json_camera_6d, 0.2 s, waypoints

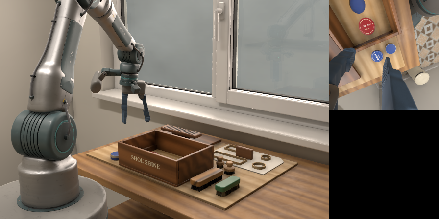R -141 37 1529, -9 97 23, -99 -5 -15, 69. Base. Camera 578, -2 -97 -26
{"arm": {"position": [-0.141, 0.037, 1.529], "rotation": [0.133, 0.245, -0.960, -0.987, -0.053, -0.150], "gripper": 0.069}, "base": [0.000, 0.000, 0.000]}

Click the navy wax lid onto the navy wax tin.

{"arm": {"position": [-0.164, 0.067, 1.570], "rotation": [0.081, 0.254, -0.964, -0.993, -0.065, -0.100], "gripper": 0.069}, "base": [0.000, 0.000, 0.000]}
